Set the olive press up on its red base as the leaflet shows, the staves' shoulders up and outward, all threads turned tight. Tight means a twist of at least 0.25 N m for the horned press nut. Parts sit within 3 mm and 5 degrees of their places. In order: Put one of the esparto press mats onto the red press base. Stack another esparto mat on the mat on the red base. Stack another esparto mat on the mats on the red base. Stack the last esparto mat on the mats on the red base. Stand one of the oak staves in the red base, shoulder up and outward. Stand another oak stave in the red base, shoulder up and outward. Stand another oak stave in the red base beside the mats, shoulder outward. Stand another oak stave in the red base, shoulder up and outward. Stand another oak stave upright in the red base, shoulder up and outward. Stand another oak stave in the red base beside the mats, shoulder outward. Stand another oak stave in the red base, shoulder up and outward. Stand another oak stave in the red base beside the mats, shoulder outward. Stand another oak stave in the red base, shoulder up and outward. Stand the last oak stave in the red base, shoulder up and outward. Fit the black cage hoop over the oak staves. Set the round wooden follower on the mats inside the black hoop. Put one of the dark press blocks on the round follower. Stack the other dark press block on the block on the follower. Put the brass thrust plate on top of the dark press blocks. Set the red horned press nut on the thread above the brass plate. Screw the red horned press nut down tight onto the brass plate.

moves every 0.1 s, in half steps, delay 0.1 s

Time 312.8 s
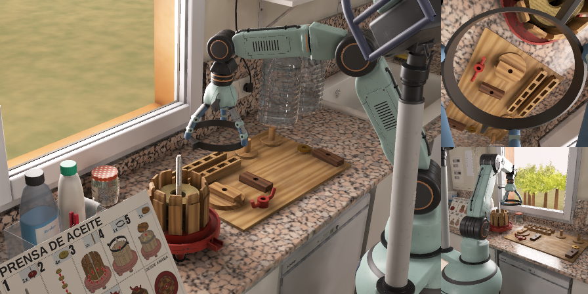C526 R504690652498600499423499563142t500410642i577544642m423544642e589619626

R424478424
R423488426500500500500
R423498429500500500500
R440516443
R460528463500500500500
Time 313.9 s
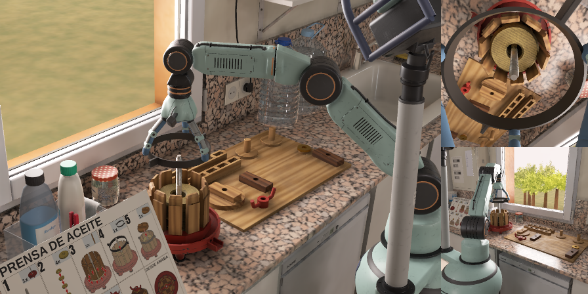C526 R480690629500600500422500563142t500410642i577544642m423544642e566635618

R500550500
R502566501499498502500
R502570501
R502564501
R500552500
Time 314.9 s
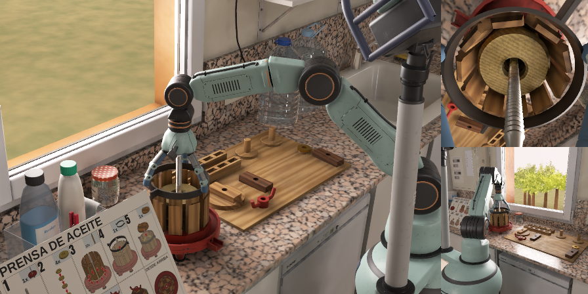C526 R481714629499600500422500562142t500410642i577544642m423544642e566636619

R500522500
R500512500
Ri480487507m519489507
hold
hold
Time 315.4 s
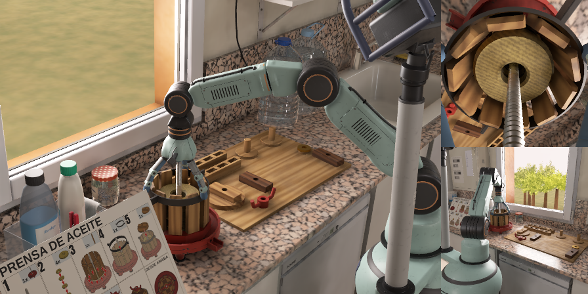C526 R480719629499600500422500562142t500410642i577544642m423544642e565637619

R502498501
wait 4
R502502501t500509504i490494505m509495504
Rt500499500i500500501m500500501
R500500500t500498499i502501499m498501499
Rt500496497i503502497m497502497
Rt500490492i509505492m492505492
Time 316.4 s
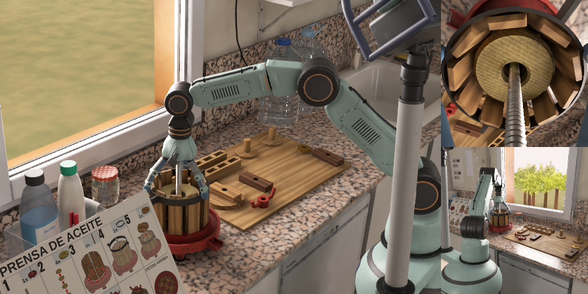C526 R481719629499600500422500562142t500409641i579545642m421545642e565637619

Rt500490492i509506492m491505492
Rt500494495i506504494m493504494
Rt500498499i502502498m497502498
hold
hold
R500488500i501500500
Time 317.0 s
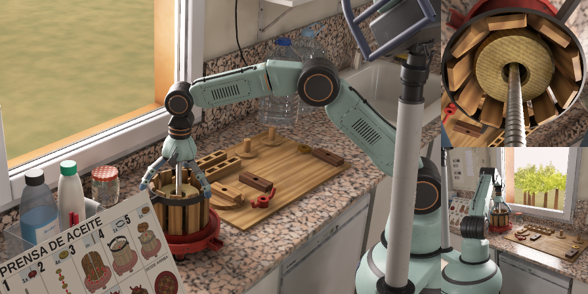C526 R481719629499600500422500562142t500399633i587550634m413550634e565637619

R500468500
R502454511500498500500t500513509i489494509m510494509
R508452530498494499500i490494508
R515462551497486498500t500512508i490495507m510494507
R523472567495478496500t500510506i489493507m514492507
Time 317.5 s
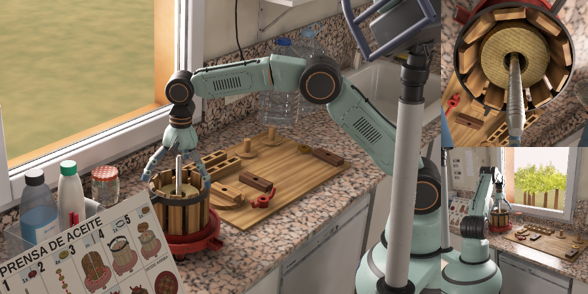C526 R481710632499600499420500561142t500408640i581547640m418547640e567635620

R528484570494472498500t500508504i490494505m513493505
R529492561496470499500t500508503i491495504m508495503
R529496548497470498500t500506501i491495501m510494501
R526498539497470498500t500505501i488493501m511493501
R526502536497468500500t500505500i489494500m511494500
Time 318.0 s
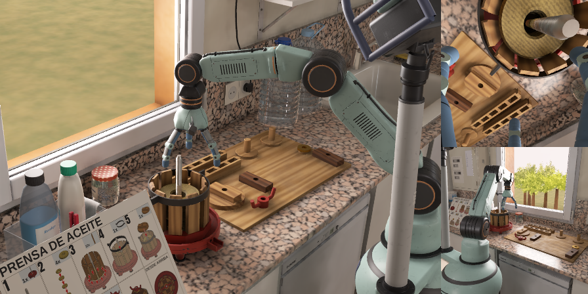C526 R488706648502600495408504539140t500421647i568539646m434538646e570634628

R525502533497468500500t500509500i490494500m510494500
R523502529497468500500t500510500i490494500m510494500
R523504527499470502500t500509500i490494500m510494500
R522508524499470502500t500508500i490494500m510494500
R523508522499468502500t500508500i490494500m510494500
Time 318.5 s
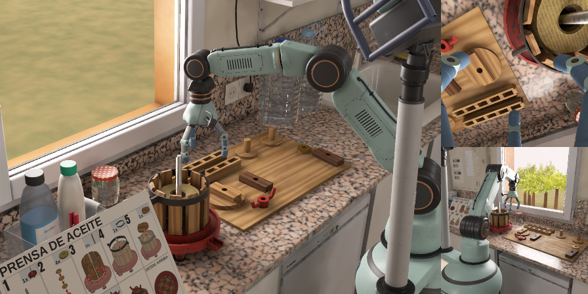C526 R495707657503600493401503510106t500433647i551529647m450529647e574632632

R522508521499468502500t500509500i496498500m504498500
R522508521499468502500t500509500i496498500m504498500
R522512521500470500500t500510500i496498500
R521514518502468501500t500510500
R521516518500468503500t500499500i497498500m504498500
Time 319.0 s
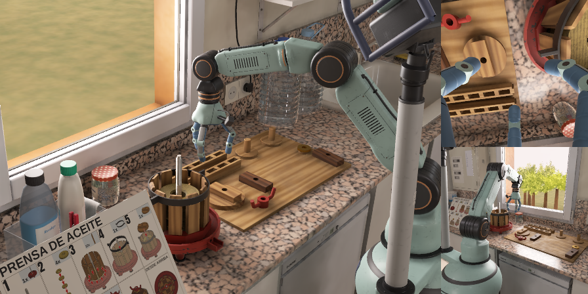C526 R501709663503600493402502480084t500447647i542524647m459524647e577630634

R521514518500470503500t500505499i489494498m511494498
R520518520500468503500t500503500i497498500m503498500
R520522517502468501500t500511499i491495499m508495499
R519528519503470502500t500501500i505503501m494503501
R519532519502470504500t500499500
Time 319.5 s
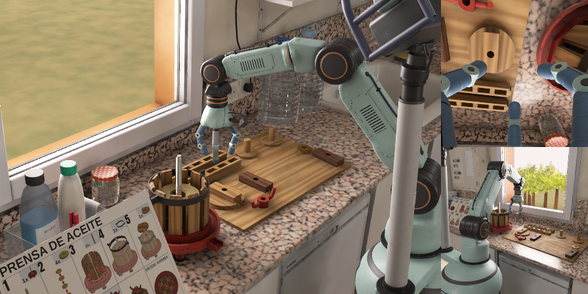C526 R507714668503600494412500452067t500455647i534520646m466520646e580628635

R519540521503470502500
R517552525503470502500
R511566525505472504500
R507578525505478504500
R503580520503484502500
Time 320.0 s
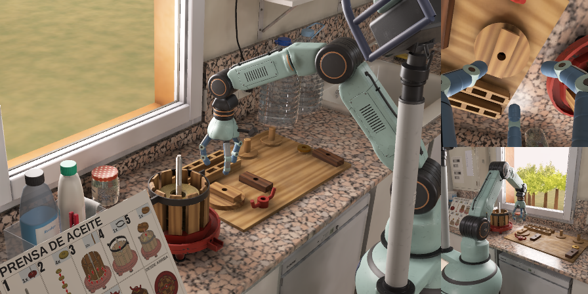C526 R511727674501600498429499430075t500454647i539523647m461523647e580629638

R501572513504490501500
R500548507
R499522502
hold
hold
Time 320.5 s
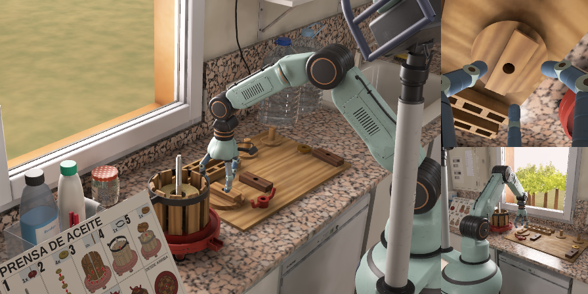C526 R511742677500600500435501424075t500454647i539523647m460523647e576634641

hold
R503514500499500502500
R506530499497498500500
R504536501
R500534500500498500500
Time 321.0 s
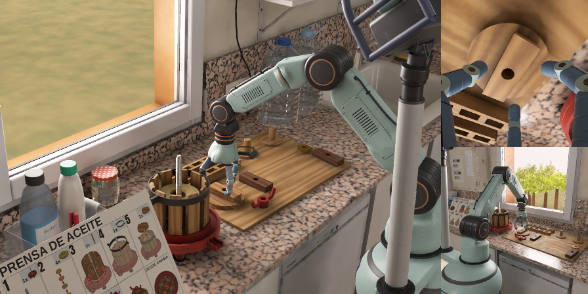C526 R512746677500600499435499424075t500454647i539523647m460523647e575635642

R501528498
R501522498
R500512500
R500504500
hold
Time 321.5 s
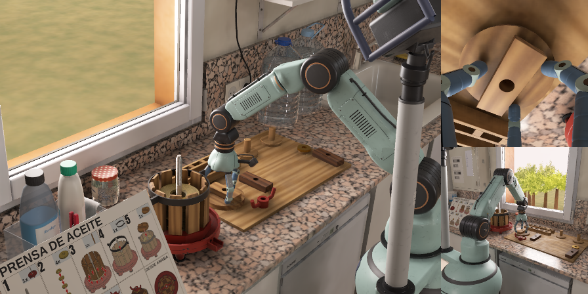C526 R512752677500600499436500423075t500454647i539523647m460523647e573638643

Rt500512500i490494500m510494500
hold
Rt500512500i489494500m511494500
Rt500512500i489494500m511494500
Rt500504499i496498499m504498499
Rt500509496i490493495m510493495
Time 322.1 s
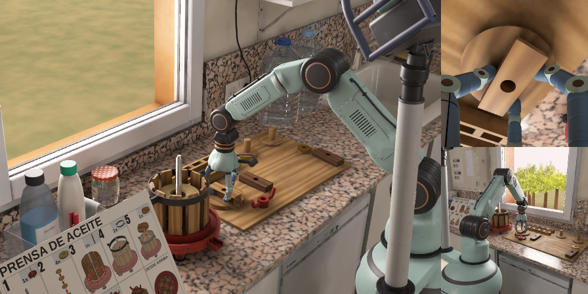C526 R512752677500600500436500423049t500467648i527517647m473517647e573638643

Rt500516493i484488491m516488491
Rt500517493i484488492m516488492
Rt500521493i487487494m513487494
Rt500522492i493487496m507487496
Rt500520494i496486497m504487497
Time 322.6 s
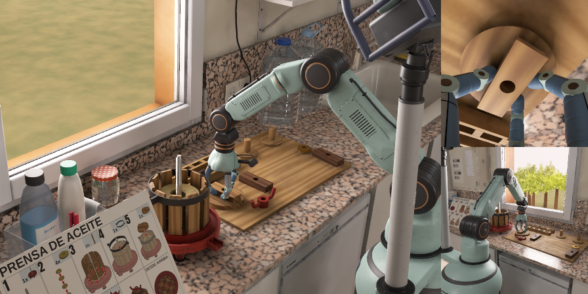C526 R512752677500600500436500423036t500467646i516515643m483515643e573638643

Rt500520493i497485496m503486496
hold
R500486500i497485496m503485497
R500464500
R498436499500504500500i498485497m501485497
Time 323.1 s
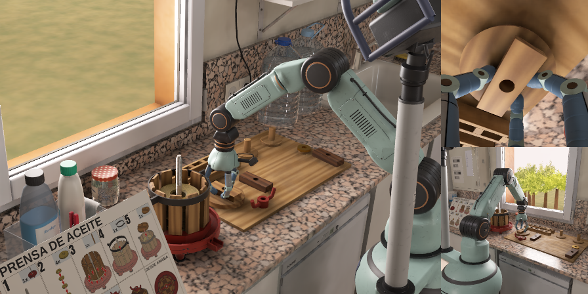C526 R512750677500600500436500423036t500466647i517514644m483514644e573638643

R492412497500510497500
R483398493500518497500t500522492i500485496m500485496
R477402488498526496500
R473410485498532496500i501484496m499485496
R470422483499536494500
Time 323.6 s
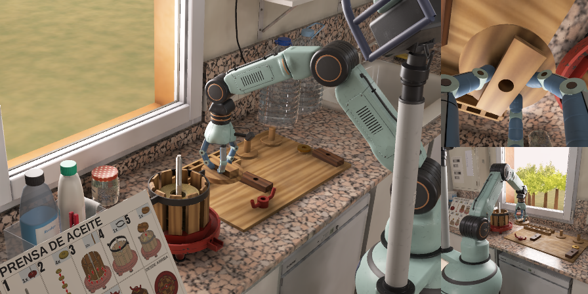C526 R508726675502600499424501435036t500465647i517513643m482513644e578631639

R471434482501536496500
R473442480501536498500
R473444480501536498500
R474450481500536497500i501486498m498486498
R474454478501536498500
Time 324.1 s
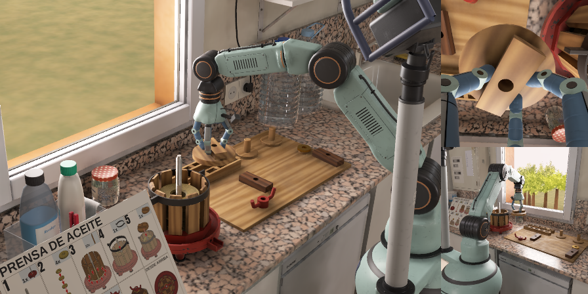C526 R501709670504600498407504464036t500465647i517512644m482512643e576632636

R473456475501536498500
R475458474501536498500
R475460474501536498500
R473460473503536500500
R472462470502536501500
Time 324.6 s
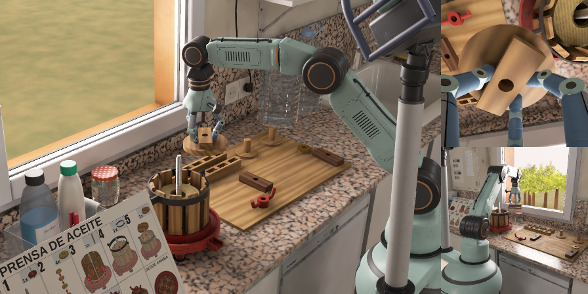C526 R494698663505600498400505497036t500465647i517513644m482512644e572634634

R475460467502536501500
R476462465502536501500
R474464461502536501500
R472464457502536501500
R472464450502536501500
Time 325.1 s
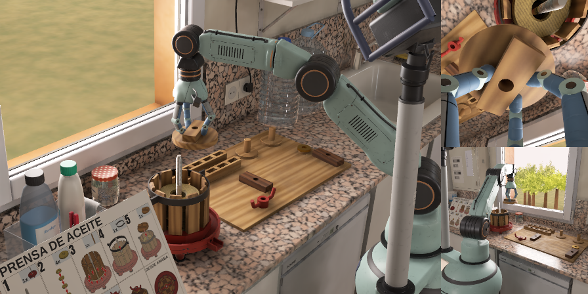C526 R486688654504600498405504531036t500465647i517513644m482512644e567638630

R473466443503534502500
R474472431502534504500
R475484419502534504500
R482504427502526504500
R488526449500514503500
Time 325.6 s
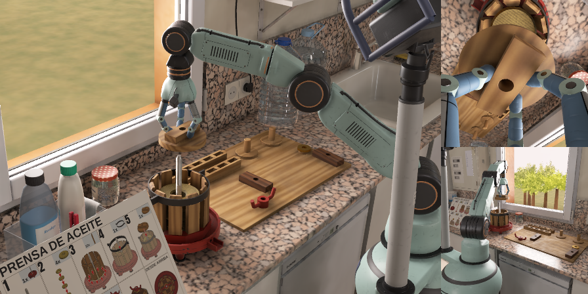C526 R479681636501600500419501559036t500465647i517513644m482512644e561642622

R496528475499506502500t500524491
R500516493
hold
hold
hold
R502508501
